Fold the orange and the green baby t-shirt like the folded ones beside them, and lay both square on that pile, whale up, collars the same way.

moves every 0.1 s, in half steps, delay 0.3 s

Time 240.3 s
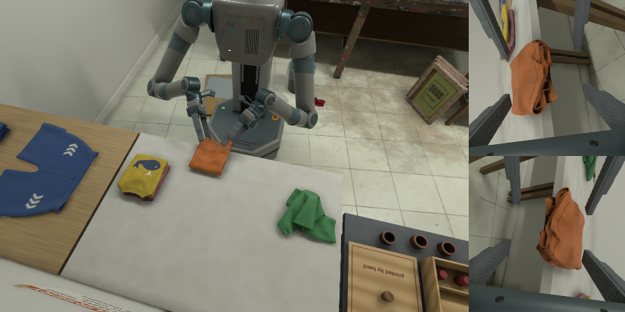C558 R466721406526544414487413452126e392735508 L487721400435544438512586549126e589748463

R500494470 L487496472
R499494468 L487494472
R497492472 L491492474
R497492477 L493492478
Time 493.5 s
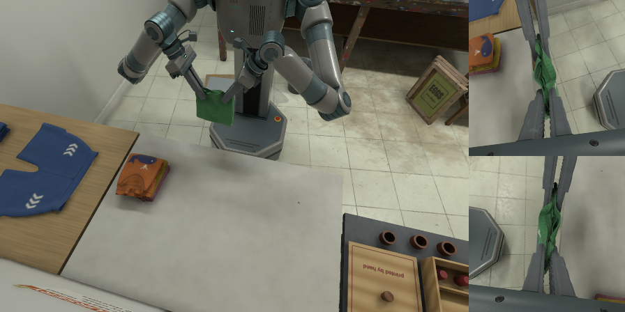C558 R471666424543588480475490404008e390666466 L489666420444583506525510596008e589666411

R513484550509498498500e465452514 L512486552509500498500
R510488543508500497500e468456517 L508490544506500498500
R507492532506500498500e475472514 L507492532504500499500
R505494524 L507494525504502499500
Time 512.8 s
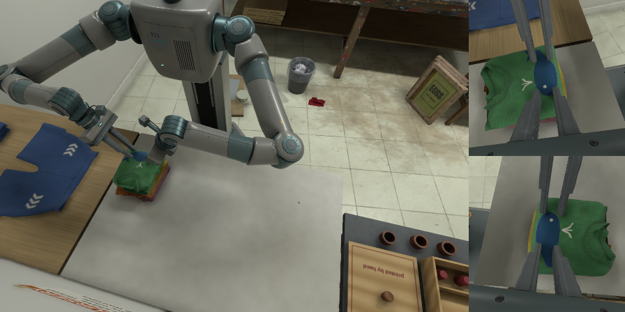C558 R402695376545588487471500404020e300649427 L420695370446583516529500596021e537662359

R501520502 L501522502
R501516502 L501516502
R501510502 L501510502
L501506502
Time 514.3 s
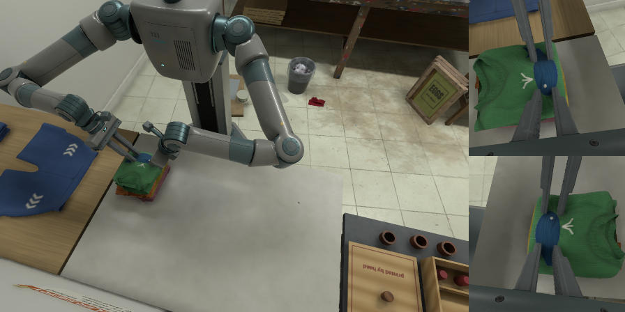C558 R402701376545588487471500404020e300653428 L420701371446583516529500596018e538666361

R501448502500500500504e498468491 L502450503500500500505e495464486
R501446502 L501446502
R500446503500500500509 L503446500500500500510
R497444502 L506444501
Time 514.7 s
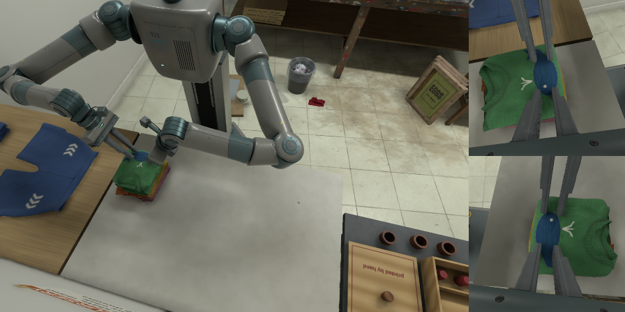C558 R402695376545588487471500404020e300650427 L420695371446583516529500596018e537663359

R494442502500500500510 L509442498500500500509
R491440502 L515440496
R487440502500500500509 L521440494500500500510
R484438502 L528438491
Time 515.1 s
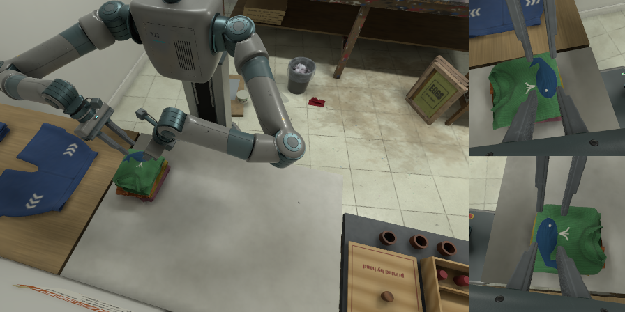C558 R402685376545588487471500404033e299644426 L420685371446583516529500596033e537656357

R480436503500500500510 L533436490500500500509
R478436504 L534434489
R477436503500500500506 L536436488500500500506
R480444503 L534442489
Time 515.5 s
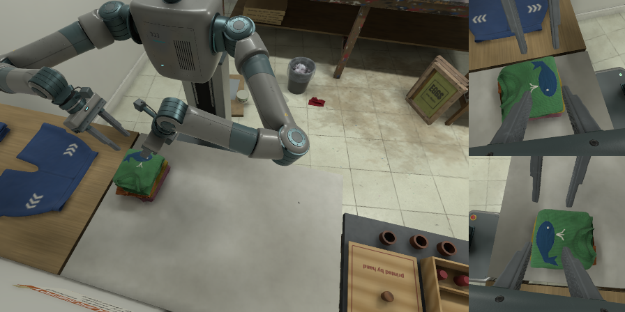C558 R399673376545588487471500404062e298637426 L424674369446583516529500596061e539648356

R481450502e495470506 L530450490500502500503
R485462504 L524464492
R490472503 L516474495
L509484498
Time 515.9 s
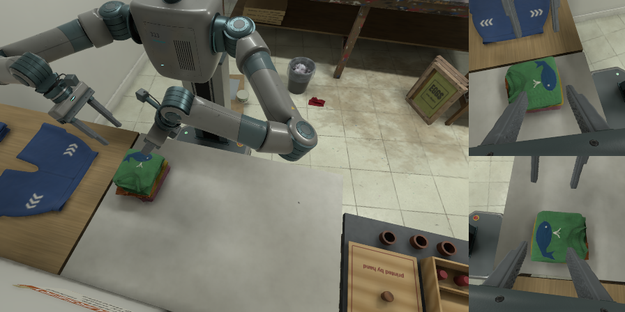C558 R395664376545588487471500404068e297632428 L429664367446583516529500596067e542643356

R498492501500500500503
hold
hold
hold
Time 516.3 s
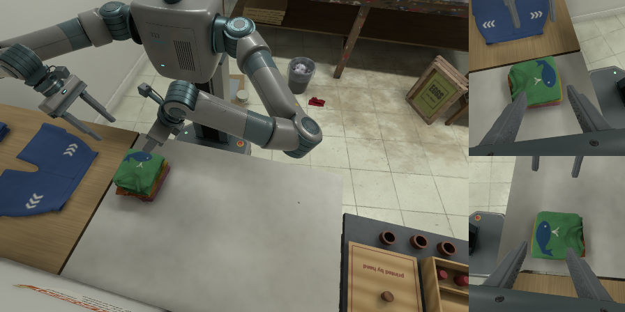C558 R393659377545588487471500404068e296629429 L433659366446583517530500595070e545640357

hold
hold
hold
hold
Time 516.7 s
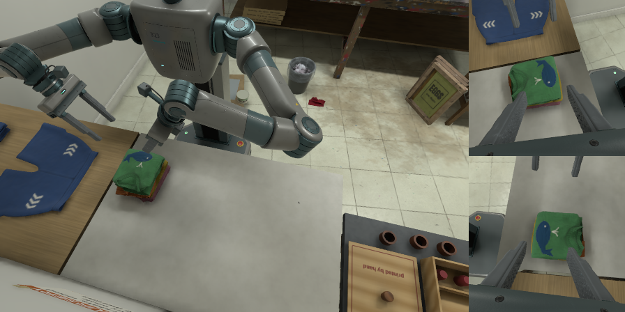C558 R393658376545588487471500404071e296629429 L433658366446583517530500595070e544640357

hold
hold
hold
hold
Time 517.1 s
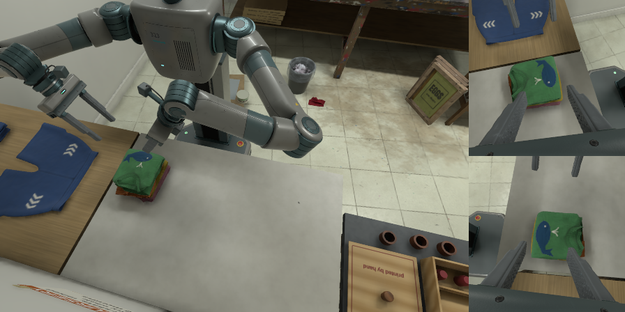C558 R393658376545588487471500404071e296629429 L433659366446583517530500595070e544640357

hold
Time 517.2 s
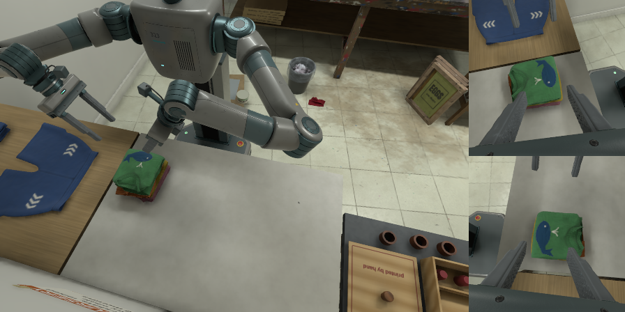C558 R393659376545588487471500404071e296629429 L433659366446583517530500595070e544640357

hold
hold
hold
hold
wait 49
done
